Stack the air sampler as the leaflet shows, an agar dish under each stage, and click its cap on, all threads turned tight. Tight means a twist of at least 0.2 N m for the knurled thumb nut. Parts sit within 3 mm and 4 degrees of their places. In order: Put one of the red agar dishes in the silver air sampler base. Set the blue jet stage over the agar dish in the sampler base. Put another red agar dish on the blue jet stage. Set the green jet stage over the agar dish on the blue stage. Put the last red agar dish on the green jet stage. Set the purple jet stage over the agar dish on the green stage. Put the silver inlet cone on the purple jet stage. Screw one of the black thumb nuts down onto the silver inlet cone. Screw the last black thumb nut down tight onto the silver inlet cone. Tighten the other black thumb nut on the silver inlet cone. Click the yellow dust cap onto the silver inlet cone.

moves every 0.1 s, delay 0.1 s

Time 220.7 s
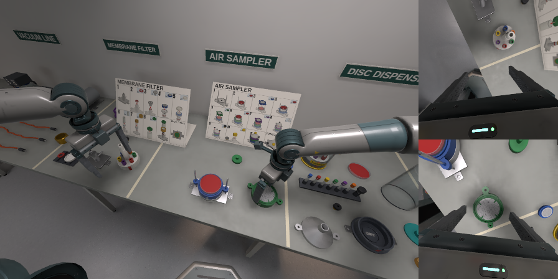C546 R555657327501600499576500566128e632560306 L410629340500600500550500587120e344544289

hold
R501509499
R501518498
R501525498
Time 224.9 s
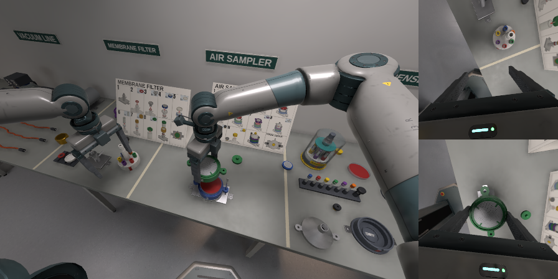C546 R496632335500600500553500585103e578546333 L410630340500600500550500587120e345544289

R508504494
R514509491
R516513490
R513515491
R508515494
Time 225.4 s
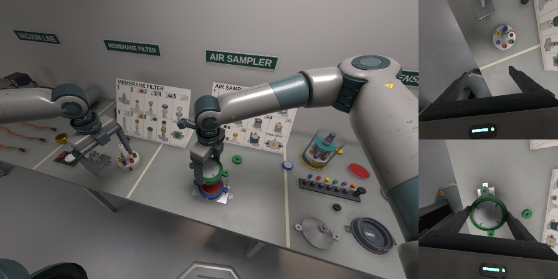C546 R498635333500600500553500585103e581547332 L410630340500600500550500587120e345544289

R504514497
R502515498
R501519499
R501527499
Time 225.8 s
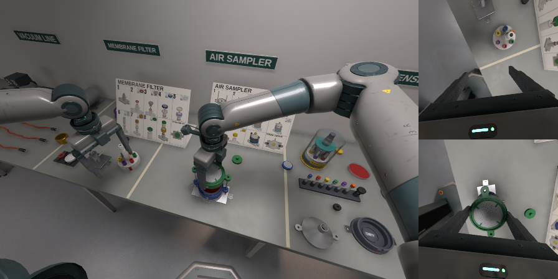C546 R500640332500600500553500585103e582550332 L410630340500600500550500587120e345544289

R501533499
R501534499
R501532498e495521500
R501524498e496515500 Le501500502
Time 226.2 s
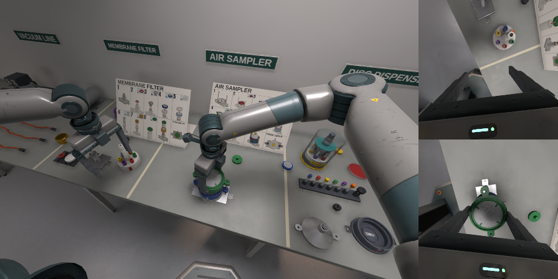C546 R500649332500600500553500585103e581557332 L410630340500600500550500587120e345544289

R501518499
hold
R501504499
hold
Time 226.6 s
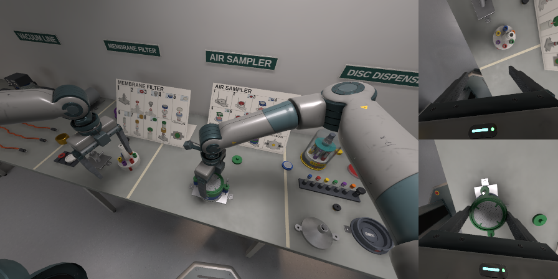C546 R500656332500600500553500585103e581561332 L410630340500600500550500587120e345544289

hold
R501501499500500500517
hold
hold
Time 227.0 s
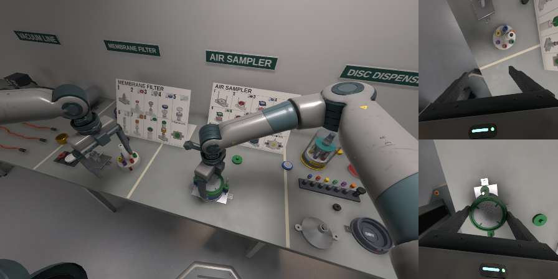C546 R500657332500600500553500585120e580561332 L410630340500600500550500587120e345544289

hold
R501493499
R501482499500502500500
R504467499500506500500
R508451500500513500500
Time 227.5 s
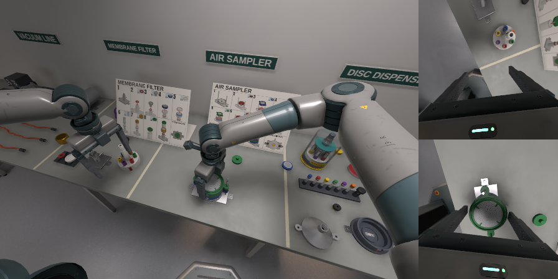C546 R500655332500600500553500585120e580561332 L410630340500600500550500587120e345544289

R518442501500518500492
R532438503500523500500
R547445505500525500500e550462483
R561457507500526500500e559469477
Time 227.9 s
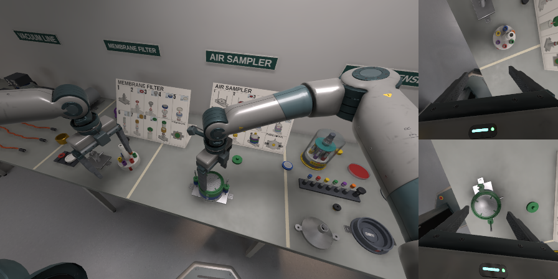C546 R504640333500600500566500575112e586551331 L410630340500600500550500587120e345544289

R570470508499526500500
R576480509499527500500
R579486509499527500500
R580490509500527500500e566496459
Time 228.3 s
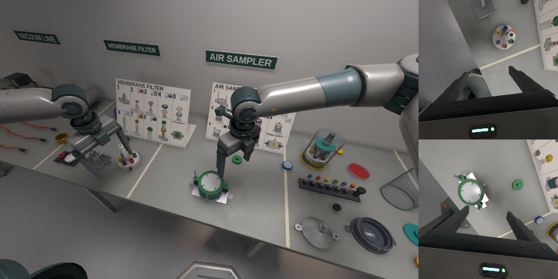C546 R523628336500600500584500554112e606542323 L410630340500600500550500587120e345544289

R580491509500527500500e562495456
R580491510500527499500
R580492510500527499500
R580491510500526499500
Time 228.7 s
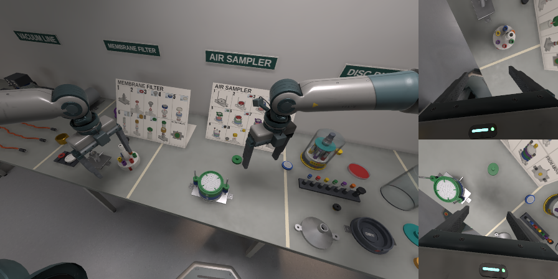C546 R547626339500600500596501528112e626541310 L410630340500600500550500587120e344544289

R581491510500526500500
R581491509500526500500e540501453
R580492510500527500500e536500454
R580492510500527499500
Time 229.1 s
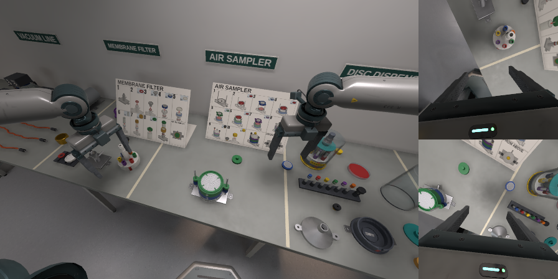C546 R572623343499600500600501500112e641541295 L410630340500600500550500587120e344544289

R580492510500527499500
R580491510500527499500
R580491510500527499500
R580491510500527499500e516501470
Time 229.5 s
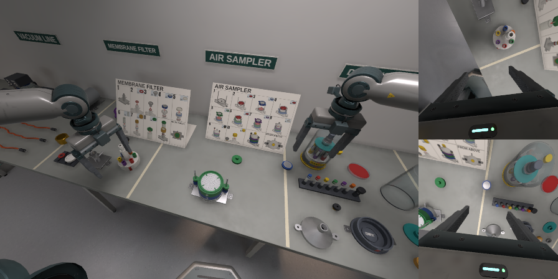C546 R596621346499600499596500472112e650542281 L410630340500600500550500587120e344544289

R580491509500527499500
R580491510501526499500
R580491510501526499500
R580491510500526499500
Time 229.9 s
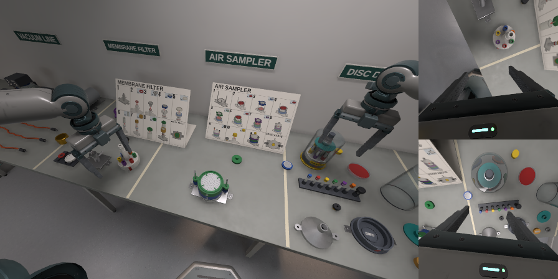C546 R620618350499600499584500446112e655543272 L410630340500600500550500587120e344544289

R580492510500527499500e502500496
R579492510500527499500e500499499
R579496510500527499500e497499505
R578503510501527499500
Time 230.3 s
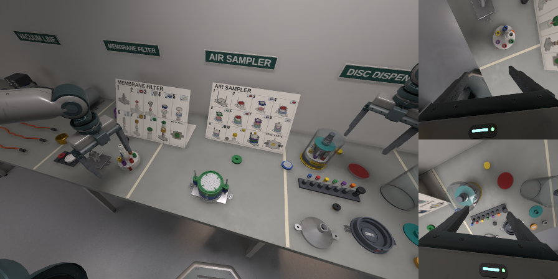C546 R645616353499600499566500425112e656543269 L410630340500600500550500587120e344544289

R571518509501527499500
R561536508500527499500
R545554505500526499500
R529567504500526498500
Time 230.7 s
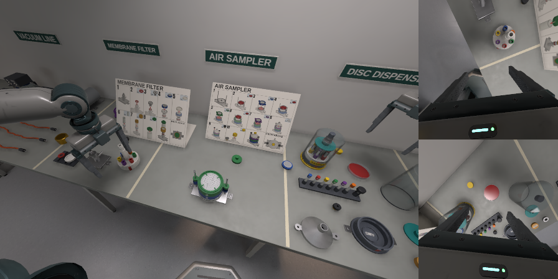C546 R667619356499600499542500409112e655545272 L410629340500600500550500587120e344544289

R515574502500526498500
R506576500501526498500
R501571500501524499500e492531514
R500563499501521499500e491526513
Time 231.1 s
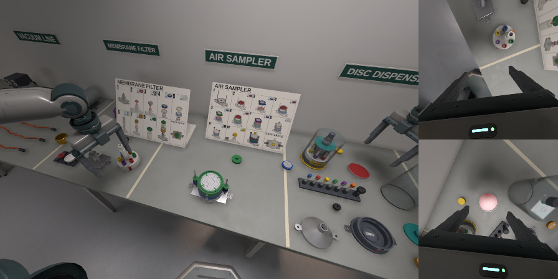C546 R675641358499600499515499401112e653554277 L410629340500600500550500587120e344544289

R499552499501516500500
R499540499501511500500
R499527499
hold
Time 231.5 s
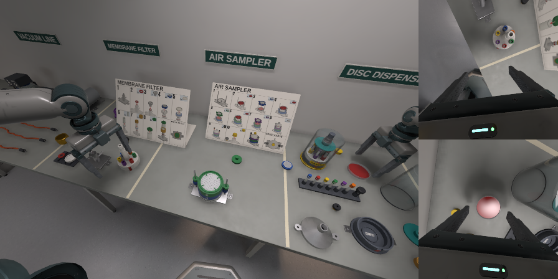C546 R675659357499600500495500400112e651562281 L410630340500600500550500587120e344544289

hold
R499501499
hold
hold
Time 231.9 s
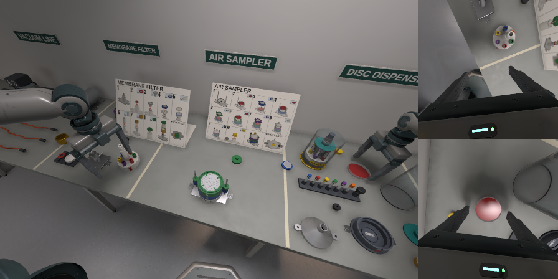C546 R675663357499600500493500400112e650564281 L410630340500600500550500587120e344544289

hold
hold
R499498499
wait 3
R498506499
R498514499
R498519498
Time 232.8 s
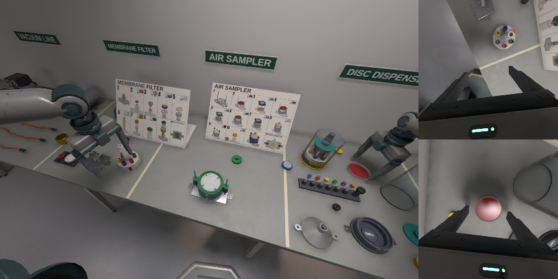C546 R674663358499600500493500400112e651564281 L410630340500600500550500587120e344544289

R499519498
R499514498
hold
hold
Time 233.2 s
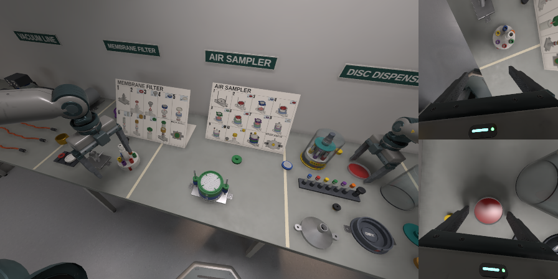C546 R674669357499600500493500400112e649568283 L410630340500600500550500587120e344544289

hold
hold
R499498499500500500472
hold
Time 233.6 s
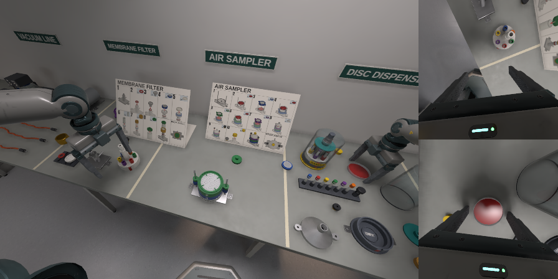C546 R674670357499600500493500400112e649568283 L410630340500600500550500587120e344544289

hold
hold
R500497499
R500488499
R500476499
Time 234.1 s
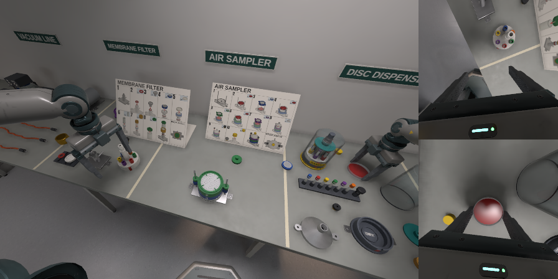C546 R674670357499600500493500400087e649568283 L410630340500600500550500587120e344544289

R499458499
R499444499
R499432499
R499425499
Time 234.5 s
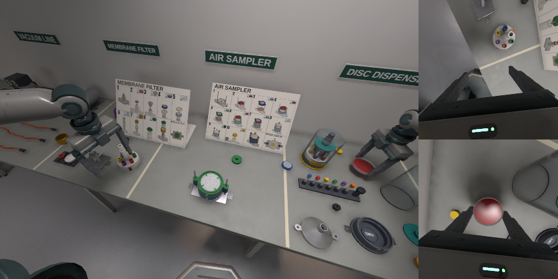C546 R674658357499600500493500400087e651563280 L410630340500600500550500587120e344544289

R499422498499501500500
R496420498e503465492
R488422497e502464492
R477426496e502466490
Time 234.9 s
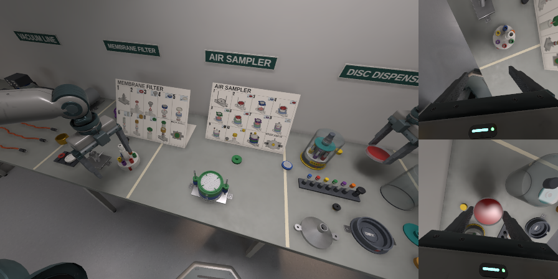C546 R674634357500600500492500400087e654553276 L410630340500600500550500587120e344544289

R461439493
R446453491500500500500
R434471489
R426485488
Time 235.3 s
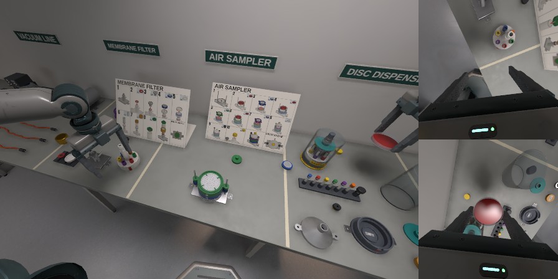C546 R662616356500600500492500400087e656543271 L410630340500600500550500587120e344544289

R423495488
R421501487
R420503488e496495508
R419504487
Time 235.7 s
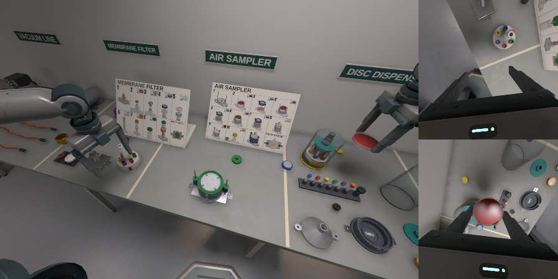C546 R639614353501600500492500400087e656542269 L410630340500600500550500587120e344544289

R419504488
R419505487
R420505488e486494527
R420505488e483493531
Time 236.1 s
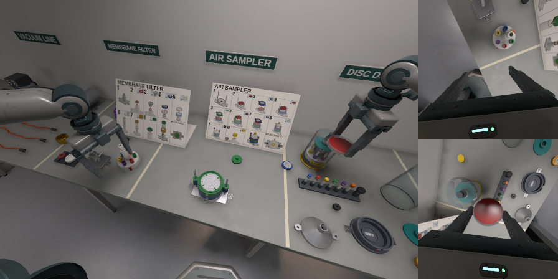C546 R615616349501600500492500400087e655540273 L410630340500600500550500587120e344544289

R421504488e479491535
R421504487
R421504487
R421504487
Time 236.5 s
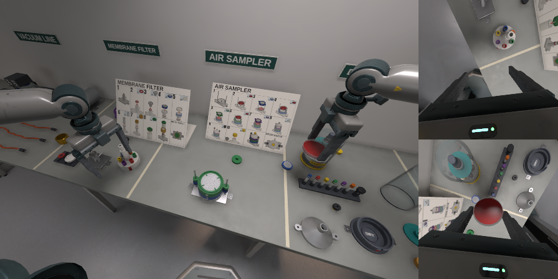C546 R591617346501600500492500400087e649538282 L410630340500600500550500587120e344544289

R421504487e464493546
R422504487e460493547
R422504487e455493548
R422504487e451495548
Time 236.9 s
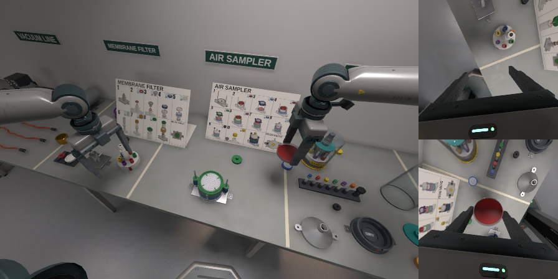C546 R567618342500600500492500400087e639536296 L410630340500600500550500587120e344544289

R422504487e446497548
R421504487500501501500e444498546
R422504488e439498544
R422504487e434499542
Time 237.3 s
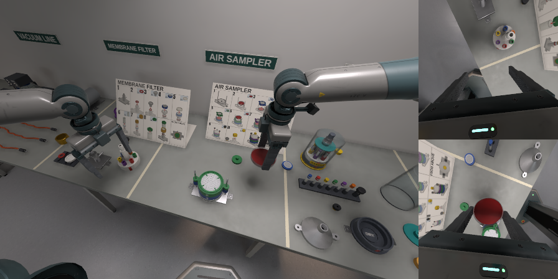C546 R543620339500600500492500400087e624534310 L410630340500600500550500587120e344544289

R422504487e432500539
R422505487e429503536
R424511488e429507532
R428519488e430513528
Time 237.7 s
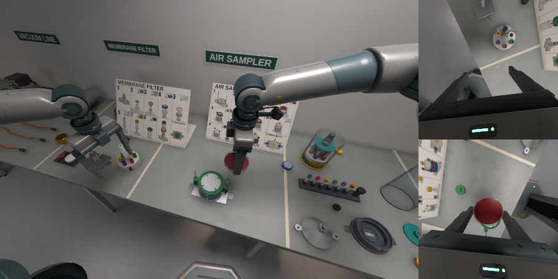C546 R519622335501600500491500400087e603533323 L410630340500600500550500587120e345544289

R442534490
R458546492
R476552495
R489551497
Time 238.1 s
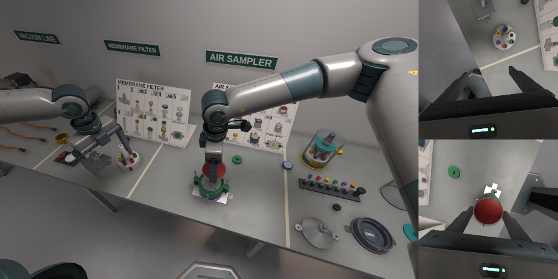C546 R502632333501600500491500400087e584538331 L410630340500600500550500587120e345544289

R497542498
R500532498
R501519499
hold
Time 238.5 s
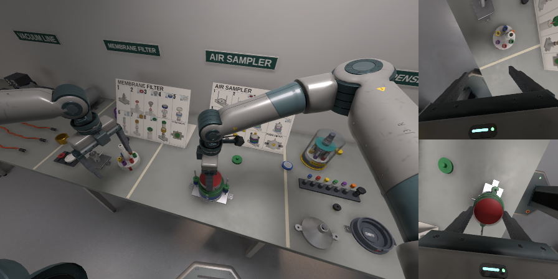C546 R500645332500600500491500400087e580549332 L410630340500600500550500587120e345544289

R500503499
hold
hold
hold
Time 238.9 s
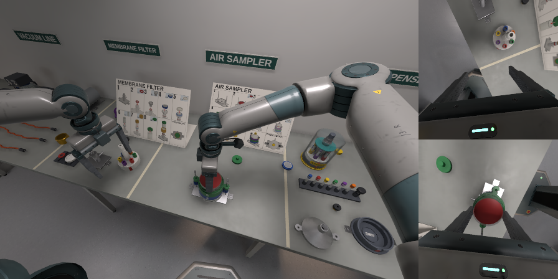C546 R499647333500600500491500400087e580550333 L410630340500600500550500587120e345544289

hold
hold
R502499498
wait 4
R502501498
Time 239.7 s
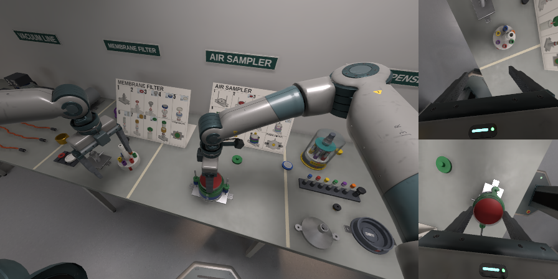C546 R500647332500600500491500400087e580551333 L410630340500600500550500587120e345544289

R502502498
R502504498
R502505499
R502505499
R501505499
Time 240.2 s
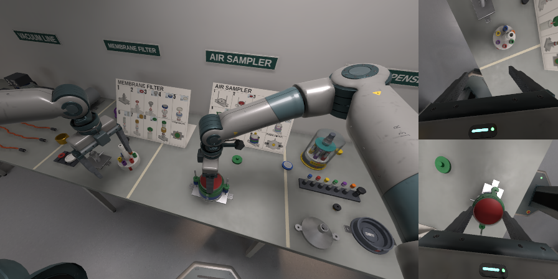C546 R500648332500600500491500400087e580551333 L410630340500600500550500587120e345544289

hold
hold
hold
R501500499500500500515
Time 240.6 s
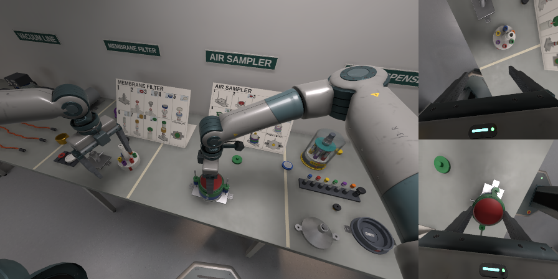C546 R500649332500600500491500400087e580552333 L410630340500600500550500587120e345544289

hold
R501500499
hold
R501493498
R501483498e502487499
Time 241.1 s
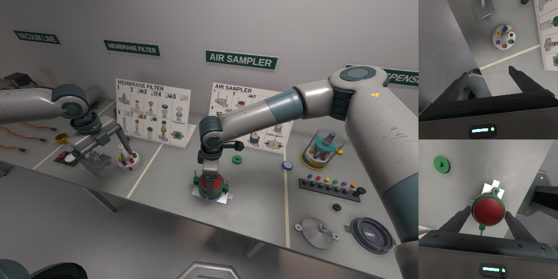C546 R500649332500600500491500400102e580552333 L410630340500600500550500587120e345544289

R509471500e508478497 Le501500502
R521461502
R538459504
R554464506
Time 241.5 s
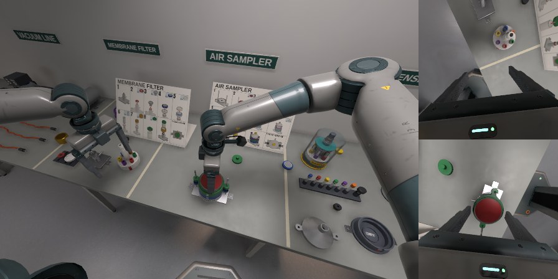C546 R502642332500600500491500400102e583547332 L410630340500600500550500587120e345544289

R567471507
R574478508e568485470
R576483508e568488466
R577486508e565492463
